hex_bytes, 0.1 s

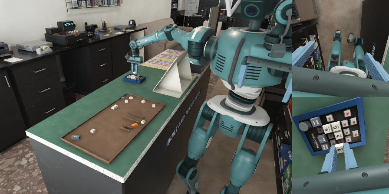R -73 529 1390, 0 100 -1, -91 0 41, 17. L 339 238 495, 0 100 0, -72 0 70, 110. Base. Camera 1440, 1 48 88, 100 -2 0

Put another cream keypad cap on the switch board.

800800800800800800EE6800800800800800800000800800800
